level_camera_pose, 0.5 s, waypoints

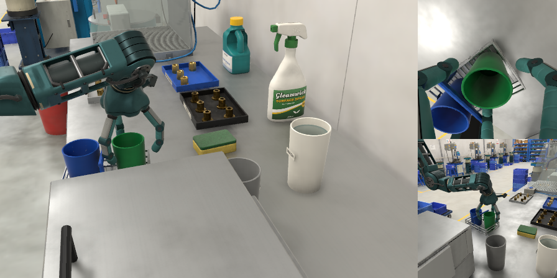R -183 432 739, -5 100 6, 50 7 -86, 94, tips 0 -56 152, 48 28 152, -47 27 152. Camera 510, -1 49 87, 100 2 0
R454608435495600506550507414094t500500500i500500500m500500500

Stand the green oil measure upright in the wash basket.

R454605435496600506549507413096i501501500m496502500
